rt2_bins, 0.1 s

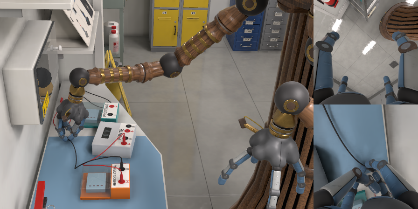R 825 -318 21, 24 4 -97, 31 -95 3, 0, tips 0 35 122, 10 1 178, -1 47 178, -11 1 178. L 372 455 317, 9 -5 -99, -31 -95 2, 195, tips 0 110 179, 110 0 179, 0 -110 179, -110 0 179. Base. Camera 948 1249 1127, -27 -81 -52, -96 29 3

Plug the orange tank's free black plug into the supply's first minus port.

0 128 128 128 128 128 128 255 128 128 128 128 128 128 128 128 128 128 128 128 128 128 128 128 128 128 0 128 128 128 128 128 128 128 128 128 128 128 128 128 128 128
